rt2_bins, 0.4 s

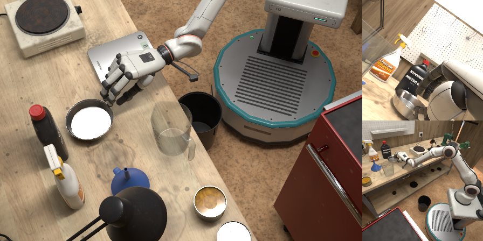R 819 -440 983, 58 -46 -68, 52 -43 74, 28, tips 21 42 177, 34 91 178, 9 91 178, -14 57 94, -30 56 84. Camera 1459 8 2148, -47 -17 -86, -33 94 -1

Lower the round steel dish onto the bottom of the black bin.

0 132 118 103 128 128 128 202 128 128 128 128 128 128 128 128 128 128 128 128 128 128 128
